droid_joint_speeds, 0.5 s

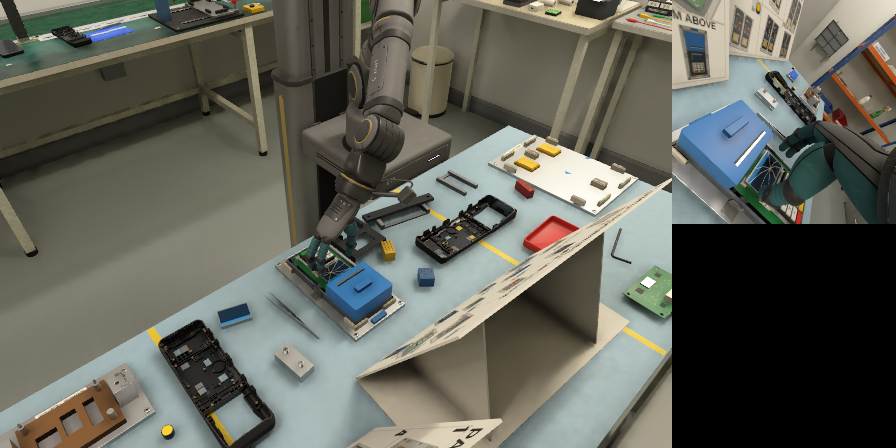R joints 23 24 -23 101 -32 35 70, 375 -382 63, 0 0 -100, 1 -100 0, 50, tips 13 8 104, 18 71 105, 3 71 105. Torso joints 442. Base. Camera 833 -751 637, -59 48 -64, 64 77 -2

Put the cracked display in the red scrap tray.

[-0.01, 0.09, -0.03, 0.04, -0.03, -0.11, 0.08, 0.38, 0.000, 0.000, 0.000, 0.000, 0.000, 0.000, 0.000, 0.000, 0.000, 0.000, 0.000, 0.000, 0.000]
